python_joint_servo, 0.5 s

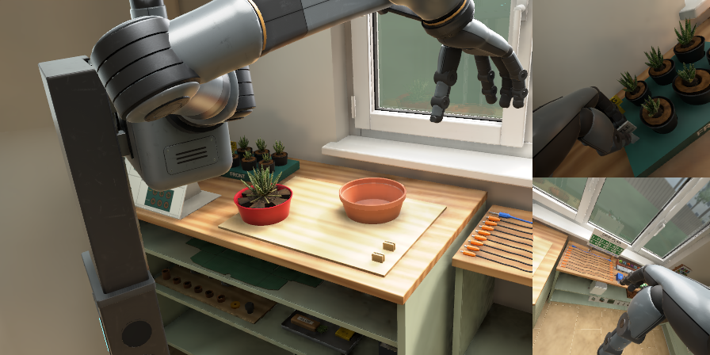R joints 87 146 -72 136 113 -60 12, 382 -449 1290, 0 0 -100, 100 0 0, 96, tips 17 -13 122, 29 106 123, 6 107 125, -18 107 121. L joints -3 87 -38 67 123 -11 -21, 390 744 877, 7 3 -100, -91 -40 -7, 1, tips 17 -35 123, 24 -54 125, 6 -53 124, -14 -43 56. Torso joints 772. Base. Camera -189 -998 1520, 37 84 -39, 89 -44 -10
right.servo_j([1.516, 2.553, -1.253, 2.376, 1.966, -1.047, 0.211])
right.gripper.move(0.096)
right.move_thumb(0.017, -0.013, 0.122)
right.move_index(0.029, 0.106, 0.123)
right.move_middle(0.006, 0.107, 0.125)
right.move_ring(-0.018, 0.107, 0.121)
left.servo_j([-0.056, 1.522, -0.656, 1.170, 2.148, -0.196, -0.362])
left.gripper.move(0.001)
left.move_thumb(0.017, -0.035, 0.123)
left.move_index(0.024, -0.054, 0.125)
left.move_middle(0.006, -0.053, 0.124)
left.move_ring(-0.014, -0.043, 0.056)
torso.move(0.772)
base.move(0.000, 0.000, 0.000)

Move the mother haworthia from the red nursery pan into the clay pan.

right.servo_j([1.516, 2.553, -1.252, 2.377, 1.966, -1.048, 0.213])
right.move_index(0.029, 0.106, 0.124)
left.servo_j([-0.054, 1.520, -0.654, 1.166, 2.147, -0.199, -0.363])
left.gripper.move(0.039)
left.move_thumb(0.017, -0.016, 0.123)
left.move_index(0.026, -0.075, 0.125)
left.move_middle(0.006, -0.076, 0.124)
left.move_ring(-0.014, -0.040, 0.064)
